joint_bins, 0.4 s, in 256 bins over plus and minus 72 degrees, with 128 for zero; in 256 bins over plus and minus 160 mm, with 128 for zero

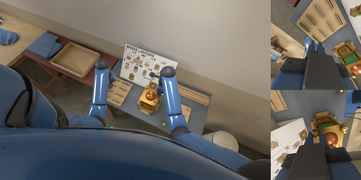R joints -22 14 92 0 -106 124, 488 -54 193, 0 0 -100, -98 21 0, 24. L joints 13 4 104 0 -108 12, 450 298 189, 0 0 -100, 42 -91 0, 13. Torso joints 823. Base. Camera 91 16 948, 43 12 -89, 26 -97 0

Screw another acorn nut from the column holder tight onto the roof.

128 128 128 128 128 183 107 128 128 128 128 128 128 36 128 128 128 128
